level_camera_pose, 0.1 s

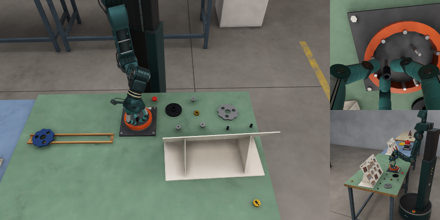R -171 998 766, 0 100 0, 59 0 81, 19, tips 0 -18 152, 15 9 152, -16 9 153. Base. Camera 1859, -3 77 64, 100 4 0
R457749442500600500559500581019t500500500i500500500m500500500 B500500500

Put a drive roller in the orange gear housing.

R457748442m500499500
